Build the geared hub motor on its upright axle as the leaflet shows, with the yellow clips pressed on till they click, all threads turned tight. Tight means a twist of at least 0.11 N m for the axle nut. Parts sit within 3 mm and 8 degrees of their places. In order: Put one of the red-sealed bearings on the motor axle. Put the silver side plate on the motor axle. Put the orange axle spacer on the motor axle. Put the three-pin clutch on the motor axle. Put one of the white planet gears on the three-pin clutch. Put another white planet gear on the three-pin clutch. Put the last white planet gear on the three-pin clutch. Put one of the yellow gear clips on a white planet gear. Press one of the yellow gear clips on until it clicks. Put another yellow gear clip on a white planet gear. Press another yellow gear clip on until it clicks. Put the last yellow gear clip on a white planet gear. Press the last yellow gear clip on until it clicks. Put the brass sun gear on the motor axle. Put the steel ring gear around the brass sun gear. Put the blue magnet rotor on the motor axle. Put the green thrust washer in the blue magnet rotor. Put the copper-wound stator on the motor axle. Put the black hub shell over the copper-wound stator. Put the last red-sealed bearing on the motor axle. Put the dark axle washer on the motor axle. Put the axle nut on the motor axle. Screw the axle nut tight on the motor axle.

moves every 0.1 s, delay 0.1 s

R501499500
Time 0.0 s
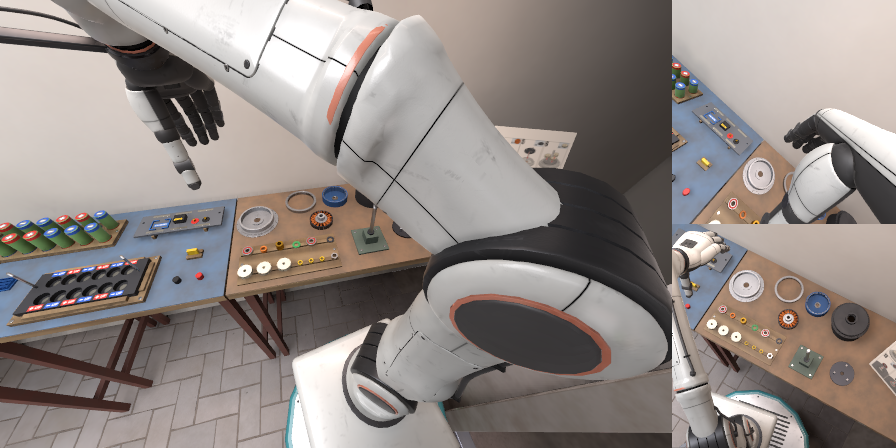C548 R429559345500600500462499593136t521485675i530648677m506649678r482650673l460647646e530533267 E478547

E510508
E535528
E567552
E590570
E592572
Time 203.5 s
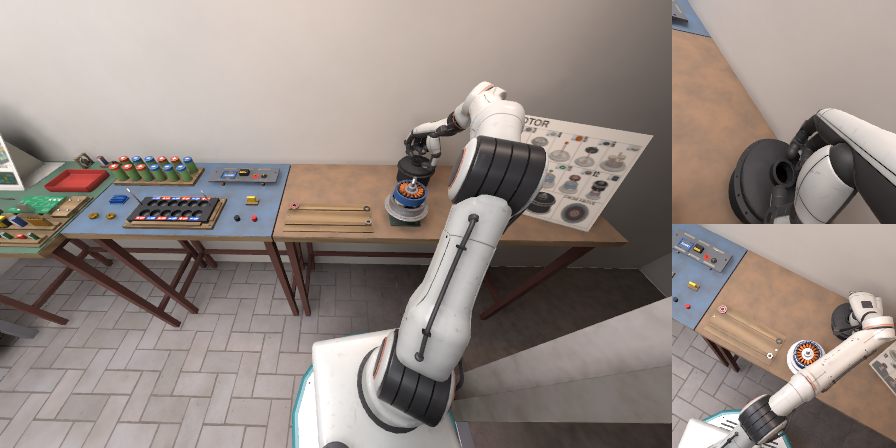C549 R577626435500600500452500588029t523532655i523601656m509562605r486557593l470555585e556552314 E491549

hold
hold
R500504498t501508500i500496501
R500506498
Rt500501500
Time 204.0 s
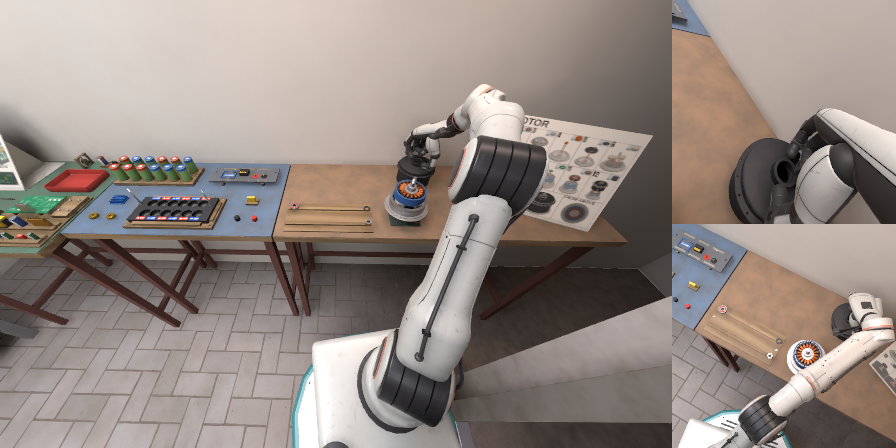C549 R577627435500600501453499588025t523535655i524599655m509562605r486557593l470555585e556552314 E491549

R499506499i500496501
Rt501507498i501494499m500500498r500500499l500501498
Rt501517495i502487495m500500495r500500496l501500496
Rt502525492i503481492r500500496l501501496
Rt502523493m500500495r500500496l501501496
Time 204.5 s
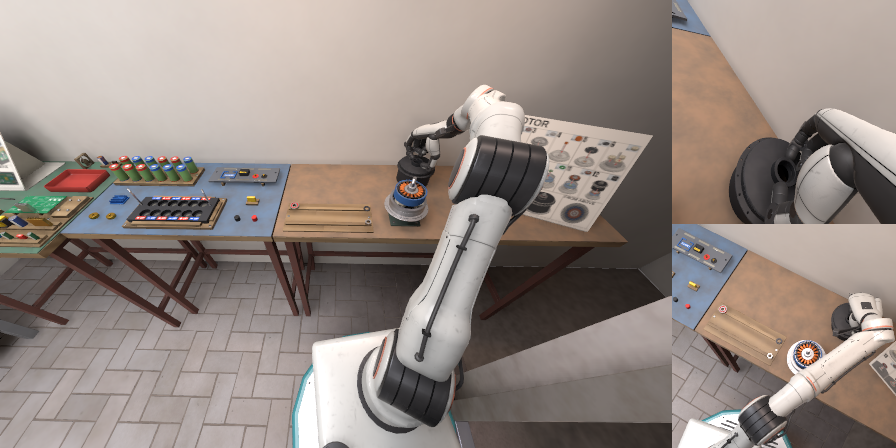C549 R577627435500600501453499588021t524536653i524596654m509562601r486557591l470556582e556552314 E491549

R499505499t502523493i503481493m500500496r500500496l501501496
Rm500500496r500501496
R499504499m500500496r500501496l500501497
R500500499m500500496r500501496l500501497
R500495499m500500496r500501496l500501497
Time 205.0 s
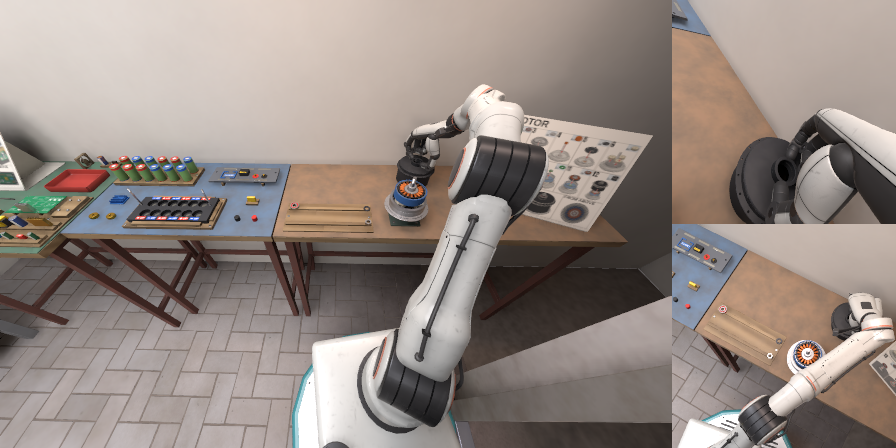C549 R577627435500600500453500588020t523537654i524596655m509562595r486558584l470557576e556552314 E491549

R499486498t503522492m500500496r499501497l500501497
R498475496500499500500
R496464490501498500500i504479491m500502498r499502498l500501498
R495457485500497500500
R492456479500497500500
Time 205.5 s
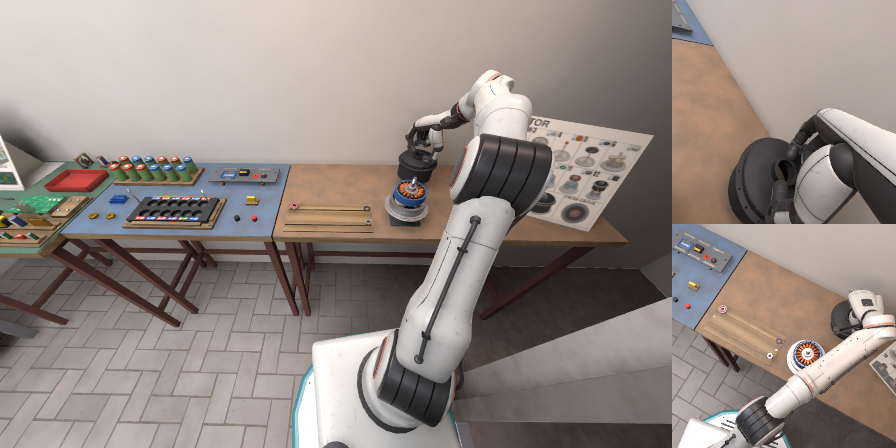C549 R576617432500600501451500587020t524538654i524596656m509563590r486560580l469559572e555550312 E491549

R490457475500497500500
R489459472500497500500
R489460470499496500500
R488462467499496501500
R487464466499496501500
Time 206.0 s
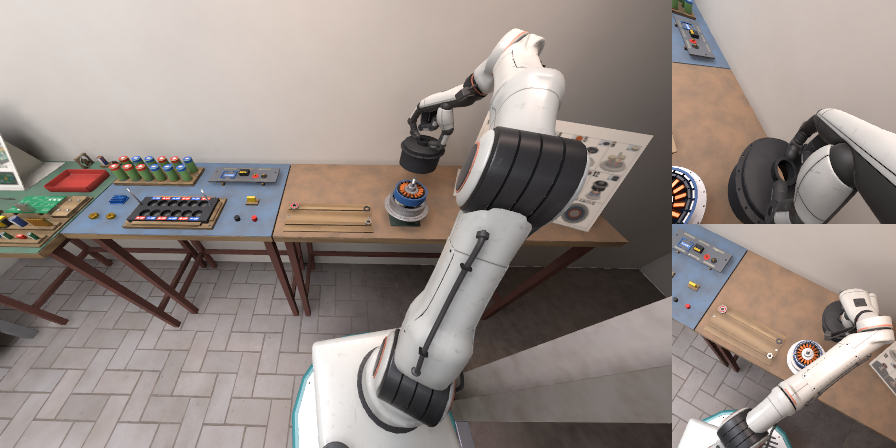C549 R571596419500600501445499584021t524538655i524596656m509564589r485560580l469559572e551543301 E491549

R486467465499496500500
R485469464499496500500
R485471462499496501500
R485473461498496501500
R486480462498496501500
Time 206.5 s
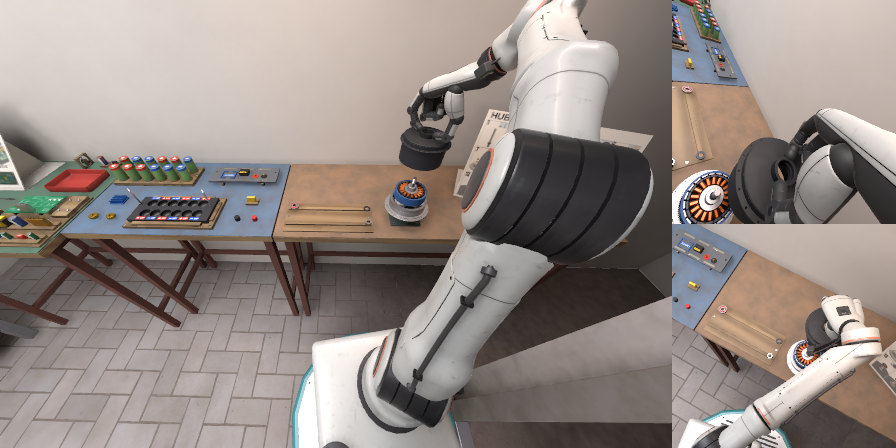C549 R563580399500600502440499580021t524538655i524596656m509564589r485560580l469559572e544536285 E491549

R487488467499497500500
R489498472499498500500
R492505479499498501500
R496513487
R498516493
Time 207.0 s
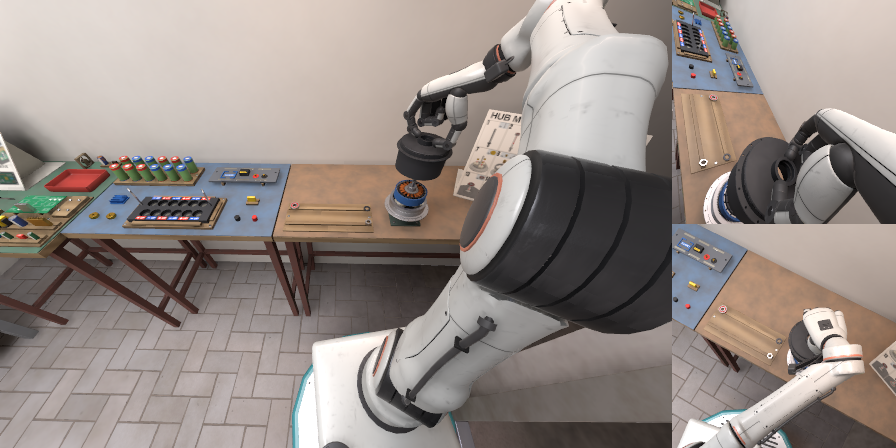C549 R558578385500600502436499577021t524538655i524596656m509564589r485560580l469559572e538533272 E491549

R498511497499499500500
hold
hold
hold
hold
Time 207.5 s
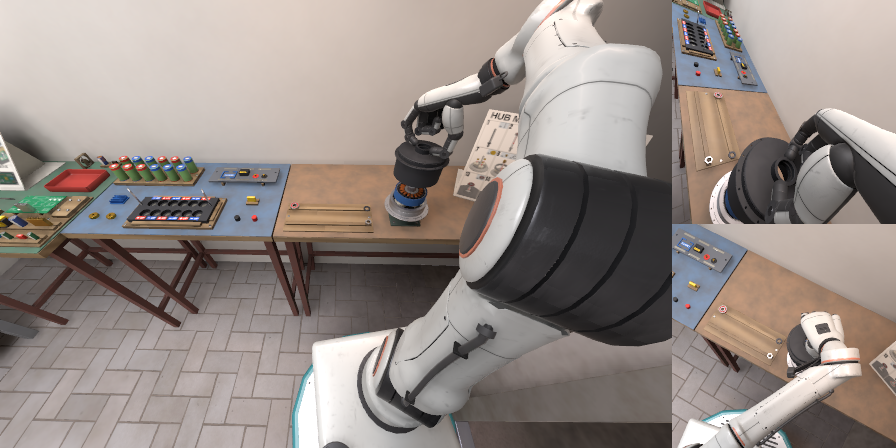C549 R557582384500600501435499576021t524538655i524596656m509564589r485560580l469559572e537533270 E491549

R501507498501500500500
R501516498502500499500
R500520497503500499500
R500519497504500499500
R501515498
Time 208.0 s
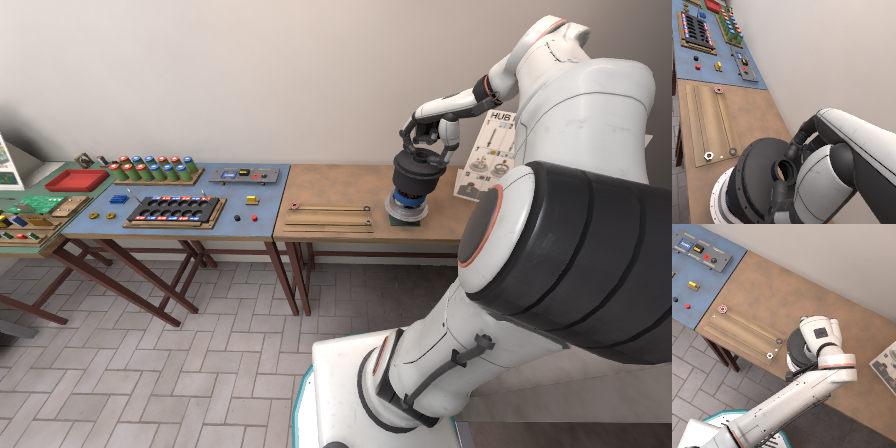C549 R558590383501600504435498576021t524538655i524596656m509564589r485560580l469559572e536533268 E491549

R500511499
R500508499
R500509499
R500517499
R500525499
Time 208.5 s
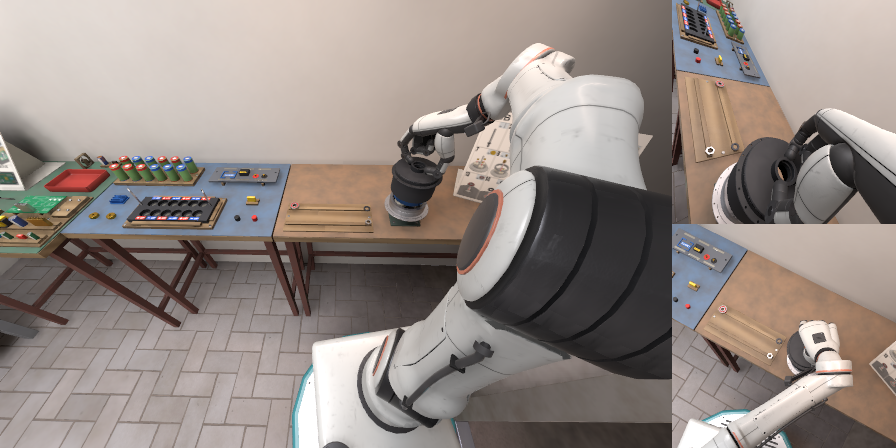C549 R558597383501600506435497576021t524538655i524596656m509564589r485560580l469559572e535532266 E491549

R500528499
R500527499
R500520499
R500513499
R500505499
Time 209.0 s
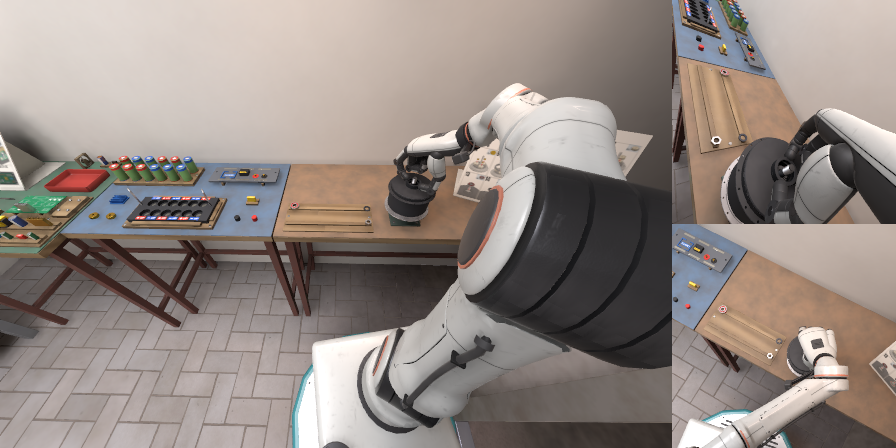C549 R558611383501600505435497576021t524538655i524596656m509564589r485560580l469559572e536532267 E491549

hold
hold
R499499499t501516494i503484493
Rt500505498i501494498
R500499499t500499500i499500500
Rt500499500i500501500
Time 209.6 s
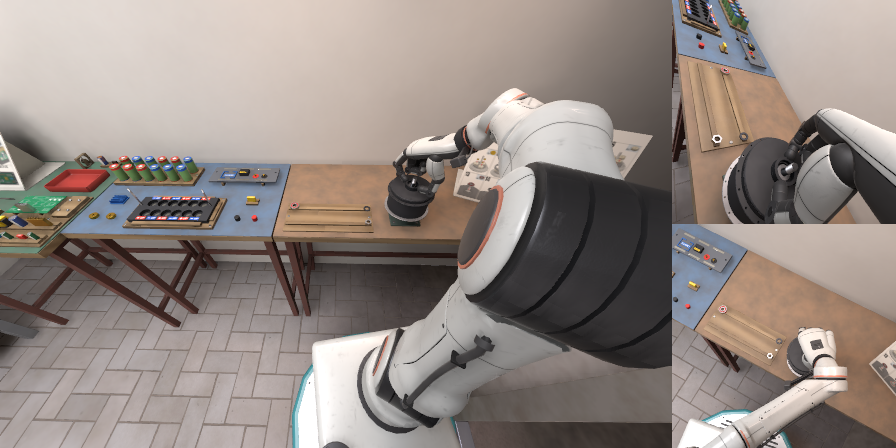C549 R558613383501600506435497576022t524537655i525597656m509564589r485560580l469559572e536532268 E491549

Rt500499500i500502500
Rt500499500
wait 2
R500498500
R500491500r501500500l499500500
R500484499
R500487499t500499500m500499504r501499502l500499502
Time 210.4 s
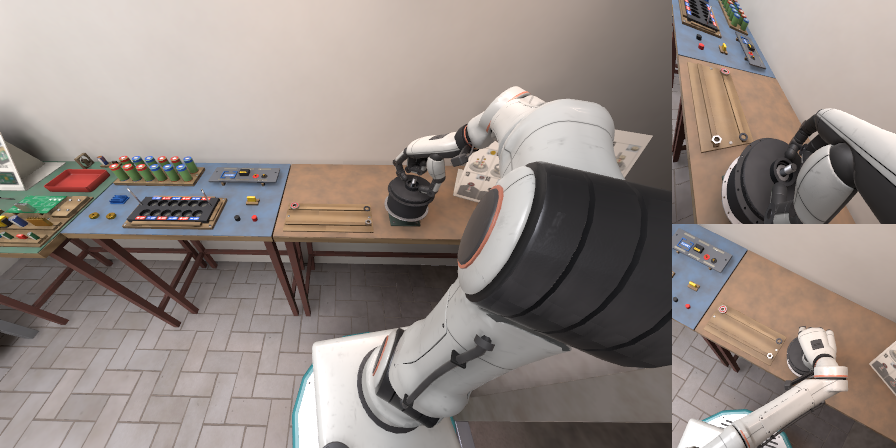C549 R558611383501600505435497576025t524535655i524599656m509564589r486560580l468559572e536532267 E491549

Rt499499500i499500500m500498509r500496505l502496504
Rm500498511r499498508l502497508
Rt499499500m500500508r499499506l501499505
Ri500501500m500500506r500500503l501500503
Rm500500504r500500503l501500502
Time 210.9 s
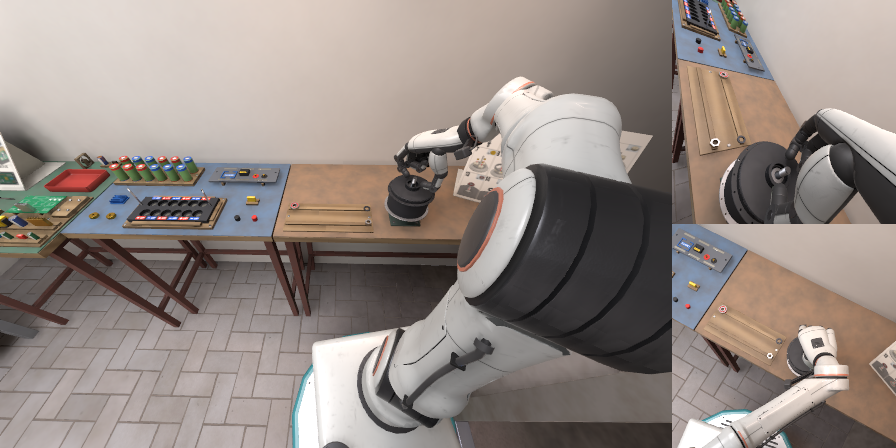C549 R558608383501600505435497576025t523534655i524599656m509562601r486557587l469556579e535532267 E491549

Rr500500503l500500502
R500500500r500500503l500500502
Rm500500501r500500503l500500503
Rr500500503
Rl501500502
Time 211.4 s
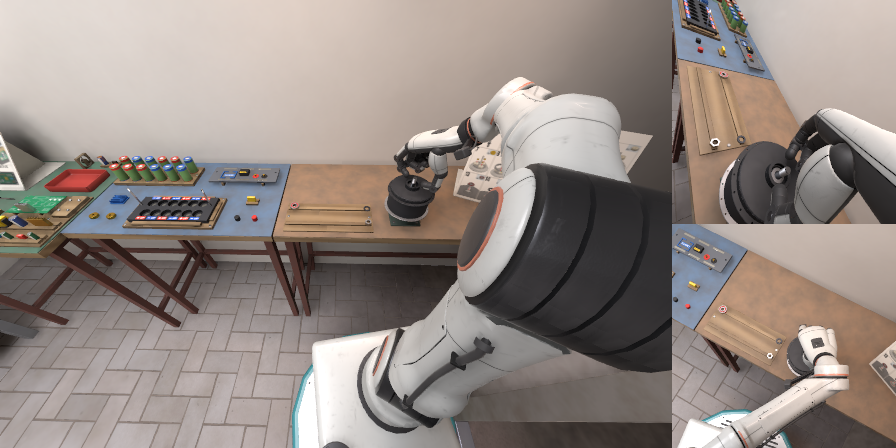C549 R558608384501600505435497576026t523534655i523600656m509562605r486557592l469556582e535532267 E491549

hold
R498493500t501505500i501495500
R495482500
R484478500i500496500
R469483501t500505498i500496498m500500498r500500499l500500499
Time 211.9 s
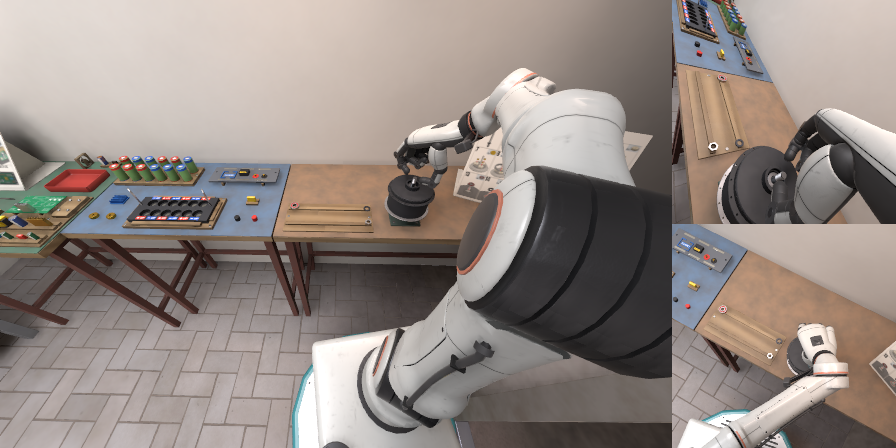C549 R556603384501600506435496576020t524538655i524596656m509562605r486557594l470556584e535532266 E491549

R456493502499500500500t500500499i500499500m500500501r499500500l500500501
R449501502t500503499i501495499m500500499r500500499l500500499
R445508502t501510497i502488496m500500496r500500496l500501497
R445511502500500500500t500499501i499501501m500500501r500500501l500500501
R444515502499500501500i499506502r500500502l500499502
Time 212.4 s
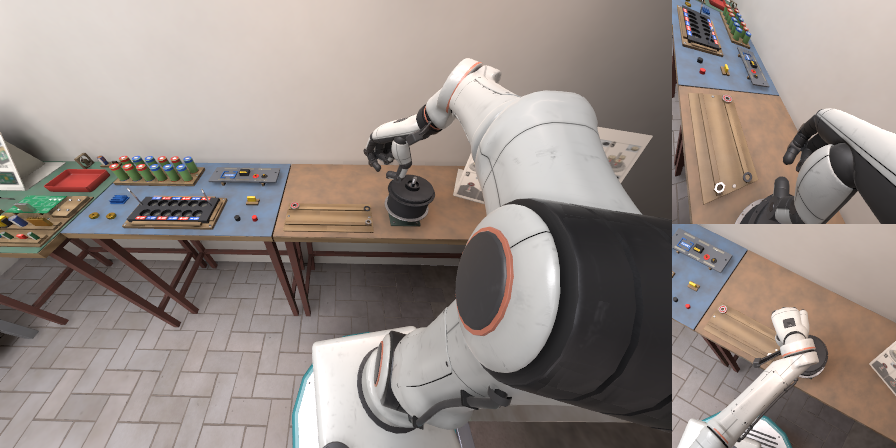C549 R531603385502600504435498576007t525546652i526586653m509562602r486557591l470556582e533532260 E491549

R445517502l500500502
R448518503l501500500
R447520503500500501500
R448521503
R449523502500500502500
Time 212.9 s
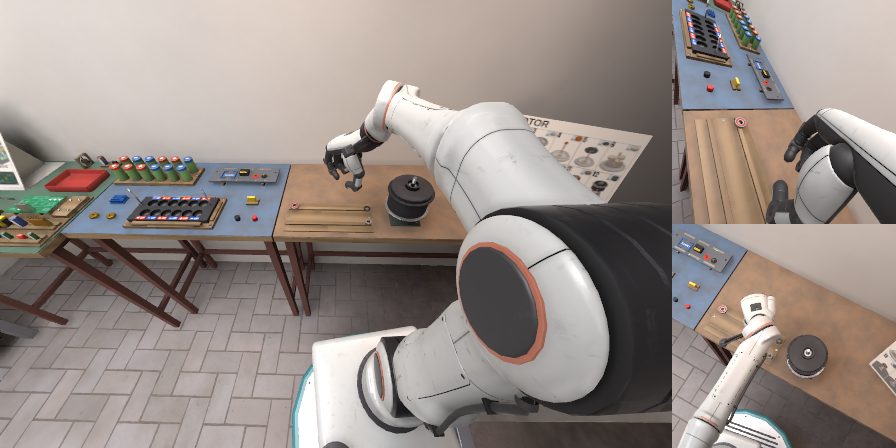C549 R501613386502600502436500576018t524539655i524595656m509562606r486557594l470555584e534532261 E491549

R450524503
R449526504500500502500
R451527504
R453529504
R459530504500500501500
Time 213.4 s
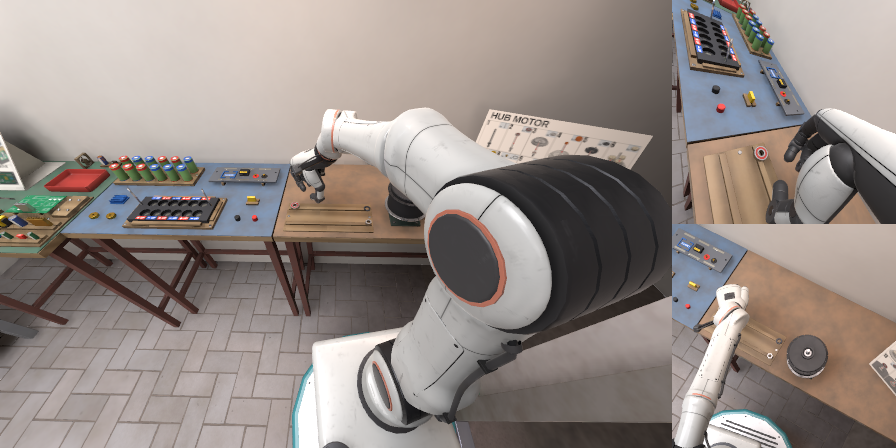C549 R474626388501600500435501576018t524539655i524595656m509562606r486557594l470555584e531533271 E491549

R470529504
R483521503
R494510502
hold
hold
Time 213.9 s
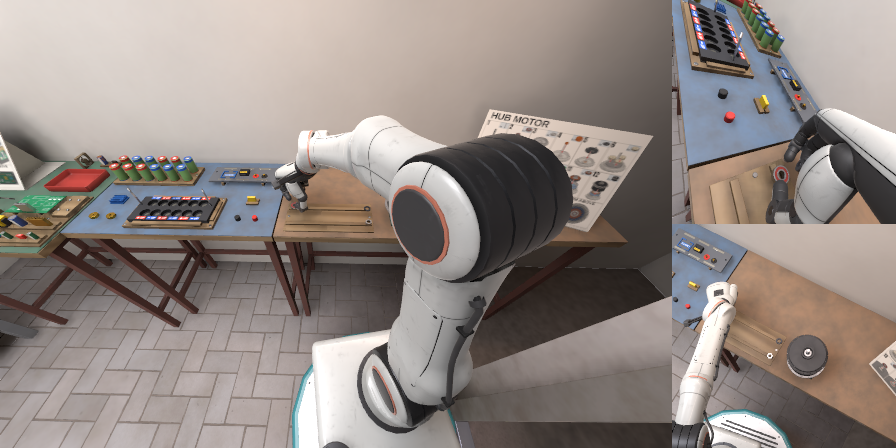C549 R462637390501600500435501576018t524539655i524595656m509562606r486557594l470555584e526534280 E491549

hold
R501500499
hold
R501501501
R501505505500500501500
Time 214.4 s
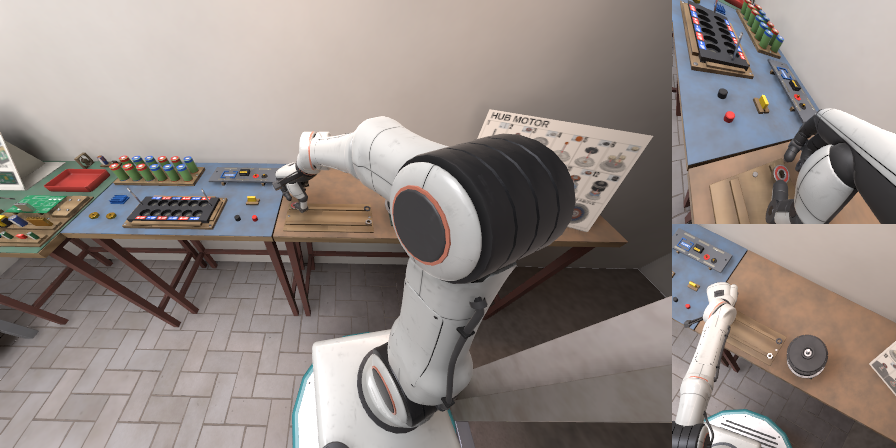C549 R462637390501600500435500576018t524539655i524595656m509562606r486557594l470555584e526534280 E491549

R500508505
R500509502
R500506499
R501503499
hold
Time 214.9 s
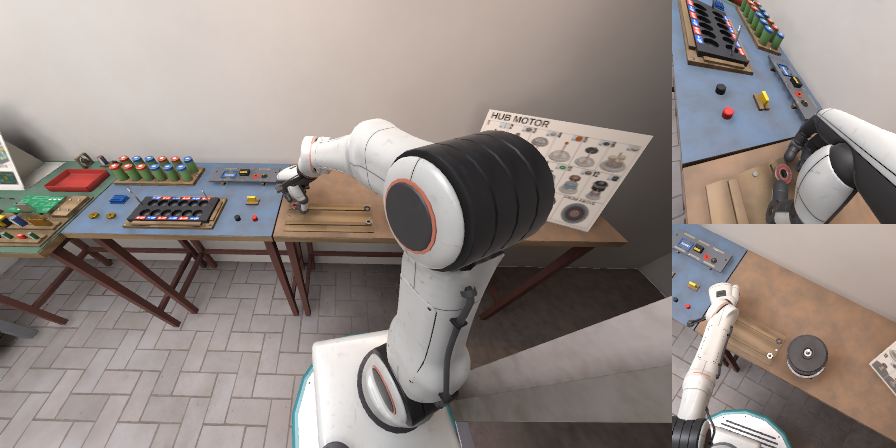C549 R462641391500600500435500576018t524539655i524595656m509562606r486557594l470555584e525535283 E491549

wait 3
Rt500505500i500498500
Rt500507500i500495500
hold
Rt500502500i500495500
Rt500498499i500498499m500500499r500500499
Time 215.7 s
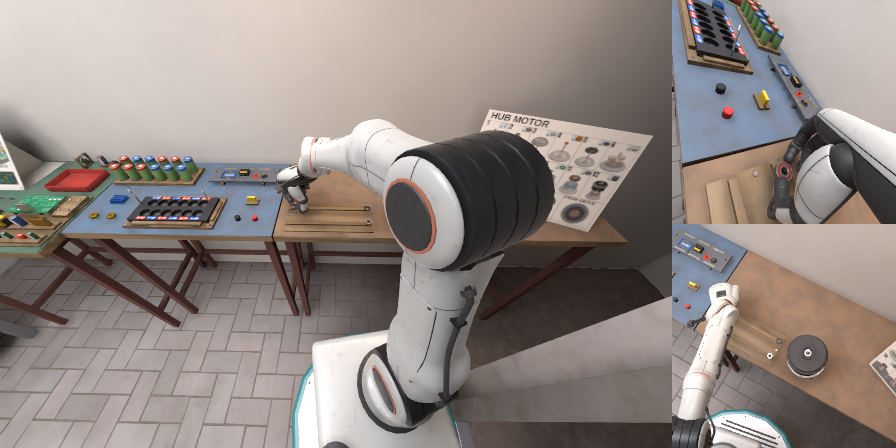C549 R462642391500600500435500576011t524544655i524592657m509562606r486557594l470555584e525535283 E491549

Rt501500498i501497498m500500496r500500497l500500498
Rm500500496r500500496l500500497
Rt501504499i501497499m500500496r500500496l500500496
Ri500498500m500500496r500501497l500501497
Rr500501497
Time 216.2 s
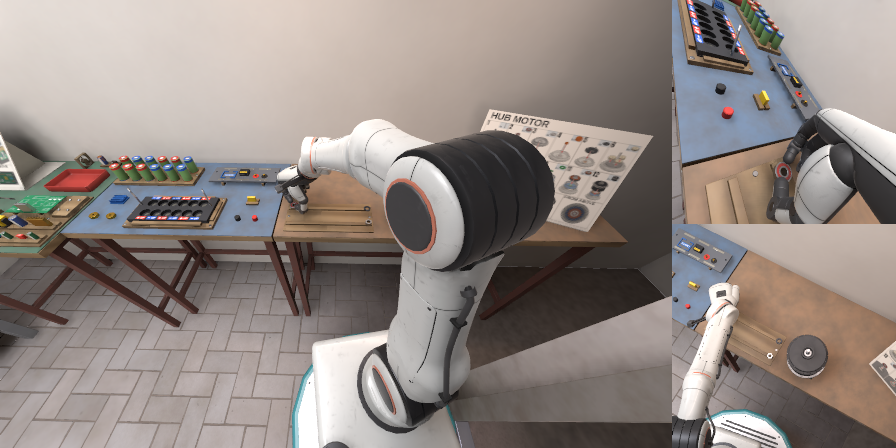C549 R462641391500600500435500576011t525543654i525590655m509562601r486557590l470556581e525535283 E491549

Ri500497499m500501498l501501498
R502497499t500504499i500496499m500501498r500501497
R507488499t500505499i500495499m500501497l500501498
R514476499t500506498i501494498m500500497r499501497l500501498
R528469498t500507498i501493498m500500497r499501497l500501498
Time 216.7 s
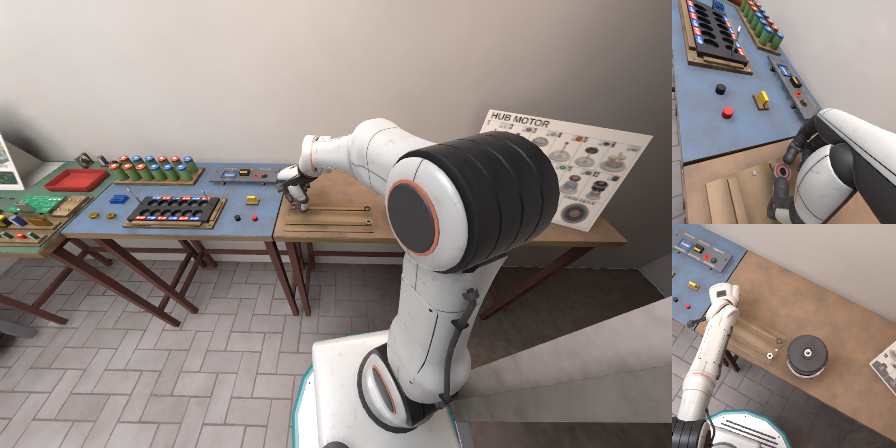C549 R463640391500600500435500576011t525544654i525589656m509563597r486559586l470557578e526535282 E491549

R540468496i501494498m500500497r500501497l500501497
R547469495t501504499i501496499m500501497r500501497
R550471495t500497502i500501502m500499512r500498511l501497509
R550474495t500500502i500499502
R533483497t499502502i499498502
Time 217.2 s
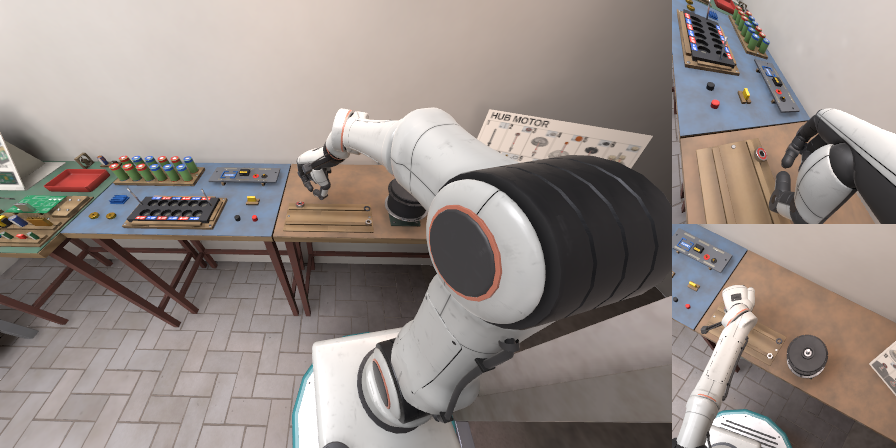C549 R483623390499600501436499576000t525551653i526582655m509562595r486558585l469557577e532533270 E491549

Rt500505501i500496501r500500502
R501500500499499499500t500505500i501496500
Rt500504500i501495500
Rt499504500i500495500
R501499499500500500500t500495500i499505500
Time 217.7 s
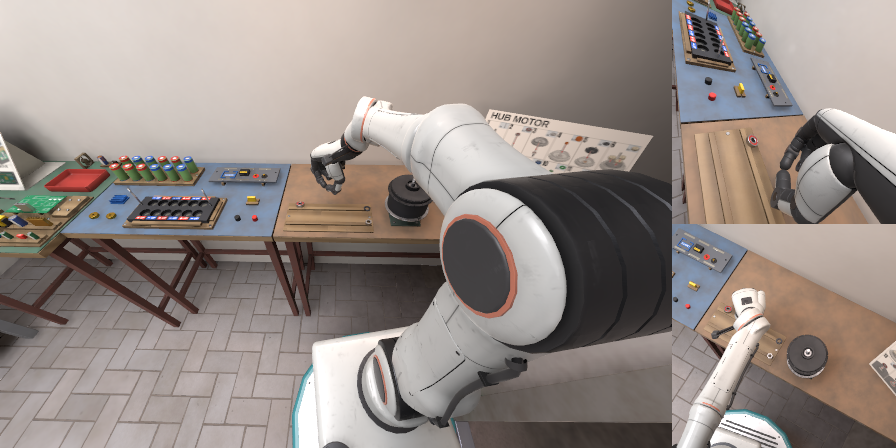C549 R492619389499600500435499576000t525555655i527578657m509561605r486557594l470555584e533532268 E491549

Rt500488501i498512500
Rt500484500i498516500
Rt500488500i499512500
hold
hold
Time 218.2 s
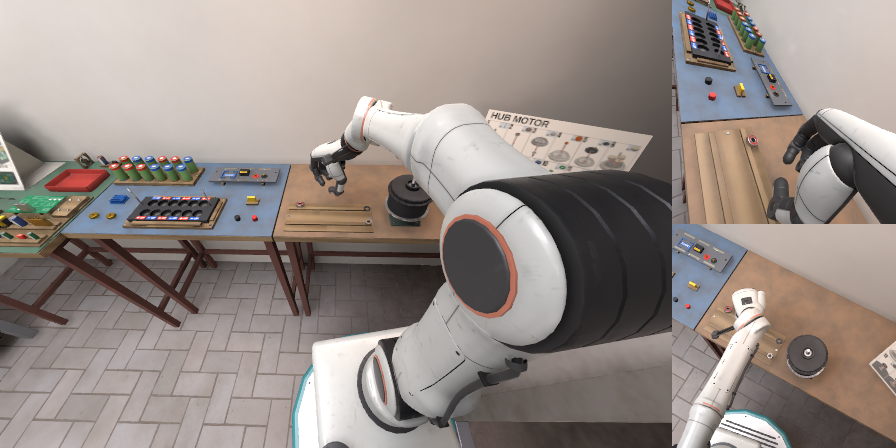C549 R492619389499600500435500576015t524541655i525592657m509562605r486557594l470555584e533532268 E491549

hold
hold
R500498500
R497490501499500500500
R492485502496499501500
R480492505493498501500
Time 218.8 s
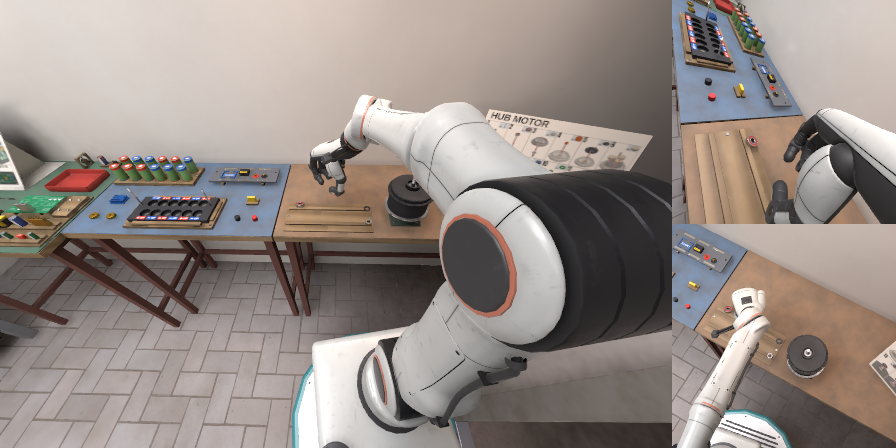C549 R491618389500600500435500576018t524539655i525594657m509562605r486557594l470555584e533532268 E491549

R470507509491497501500
R464520511489496501500
R464528510487496501500
R467534508487497501500
R473535506488497502500
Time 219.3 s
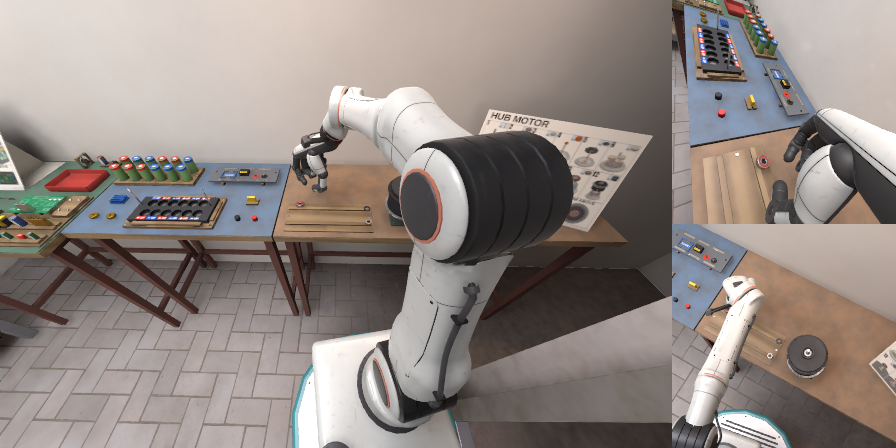C549 R475623393499598481431513571018t524539655i525594657m509562605r486557594l470555584e528536287 E491549

R483532503491498502500
R491526501494499501500
R497512499498499501500
R500502499
R501499499
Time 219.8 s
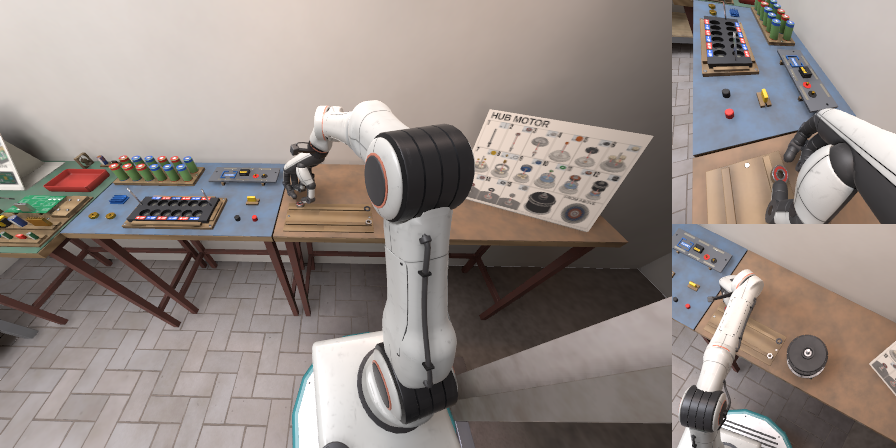C549 R466638393500594466428524565018t524539655i525594657m509562605r486557594l470555584e523542302 E491549

hold
hold
hold
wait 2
R500504500
R500508501
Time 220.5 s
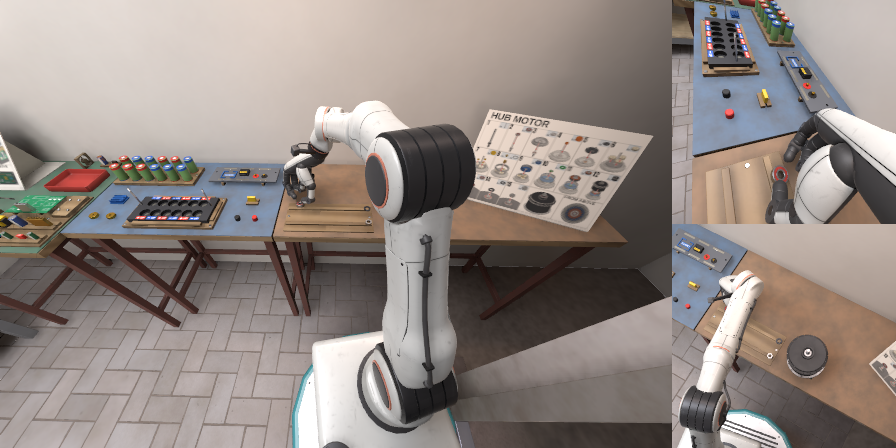C549 R466638394499594466428523565018t524539655i525594657m509562605r486557594l470555584e523542302 E491549

R500510499
R500507497
R500503497
R501500499
hold
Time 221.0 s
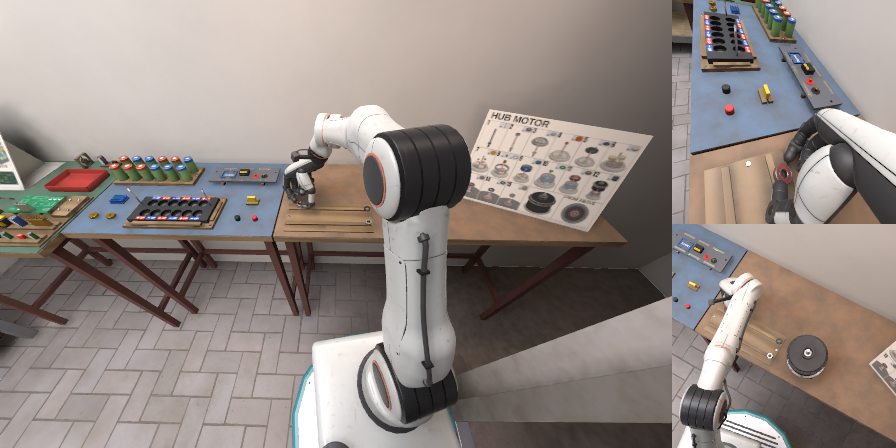C549 R466642393499594466428523565018t524539655i525594657m509562605r486557594l470555584e522542303 E491549

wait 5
R501499499
hold
hold
Rt500505500i500497500
Rt500507500i500495500
Ri500495500
Ri500494500
Rt500498499i500498499
